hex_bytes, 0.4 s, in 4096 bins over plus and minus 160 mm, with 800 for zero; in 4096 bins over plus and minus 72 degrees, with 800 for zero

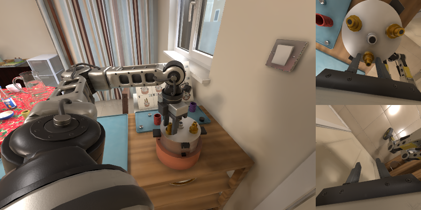R 387 299 -345, 0 100 0, -97 0 24, 44. L 46 326 357, 0 100 0, 50 0 -86, 43. Base. Head 55 33. Camera 494, 0 54 84, 100 0 0

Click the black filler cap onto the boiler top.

8008008008008008009917FF8006E68008008009BA800800800800800
